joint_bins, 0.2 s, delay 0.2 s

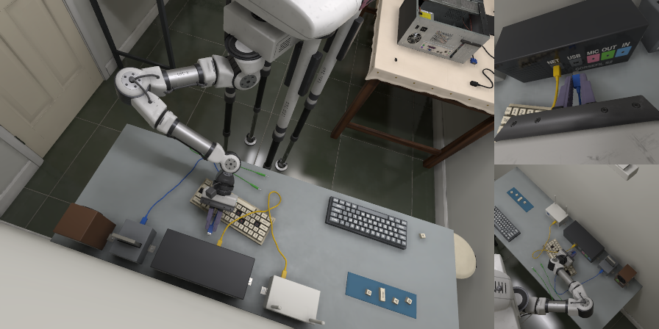R joints 29 99 -111 138 -158 72 105, 658 264 60, 73 36 -58, 43 -90 -2, 15. Torso joints 617. Base. Camera 796 427 945, -39 -23 -89, -66 74 10

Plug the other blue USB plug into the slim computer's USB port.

128 128 128 128 128 128 128 0 128 128 128 128
